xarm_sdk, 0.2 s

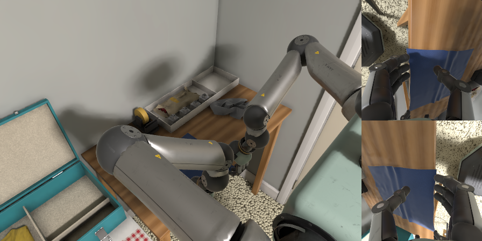R 434 -154 49, 39 0 -92, -92 -1 -39, 51, tips 0 -35 145, 23 34 147, 0 34 147, -23 34 147. L 430 60 49, 39 1 -92, 92 2 39, 50, tips 0 34 145, 23 -34 147, 0 -34 146, -23 -33 147. Base. Camera 96 406 886, 53 -49 -69, -70 -72 -3
right.set_servo_cartesian([434.4, -154.0, 48.9, -157.0, 0.0, -89.2])
right.set_gripper_position(345)
right.move_thumb(0.0, -34.8, 144.7)
right.move_index(23.0, 34.1, 146.7)
right.move_middle(0.0, 34.1, 146.5)
right.move_ring(-23.0, 34.1, 146.7)
left.set_servo_cartesian([429.8, 59.5, 48.6, 156.9, -0.2, 91.2])
left.set_gripper_position(339)
left.move_thumb(0.0, 34.4, 145.0)
left.move_index(23.0, -33.9, 146.6)
left.move_middle(0.0, -33.5, 146.5)
left.move_ring(-23.0, -33.3, 146.7)
base.move(0.0, 0.0, 0.0)

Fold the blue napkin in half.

right.set_servo_cartesian([424.8, -154.5, 40.2, -154.6, -0.4, -89.2])
right.set_gripper_position(295)
right.move_thumb(0.0, -29.8, 144.7)
right.move_index(23.0, 29.1, 146.7)
right.move_middle(0.0, 29.1, 146.5)
right.move_ring(-23.0, 29.1, 146.7)
left.set_servo_cartesian([420.0, 60.3, 40.0, 154.5, -0.3, 91.2])
left.set_gripper_position(290)
left.move_thumb(0.0, 29.4, 145.0)
left.move_index(23.0, -28.9, 146.6)
left.move_middle(0.0, -28.5, 146.5)
left.move_ring(-23.0, -28.3, 146.7)
base.move(-0.1, 0.0, 0.0)
